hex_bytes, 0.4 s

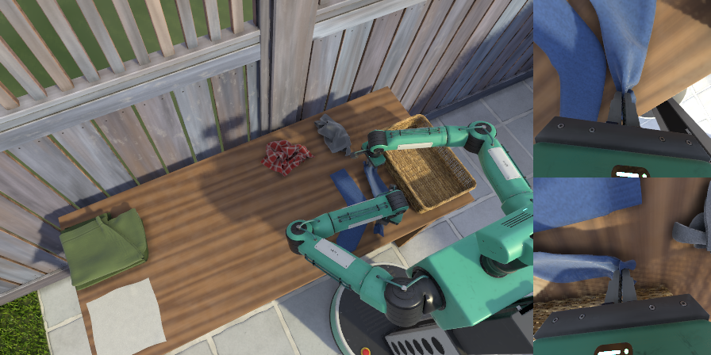R 472 1471 774, 12 99 5, -43 1 90, 3. L 480 1472 505, -1 100 0, 92 0 -40, 4. Base. Camera 2326, 1 90 43, 100 -1 0

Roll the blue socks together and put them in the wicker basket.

95D7FB775803873802FFF6D36E67A3800800800F49800800800
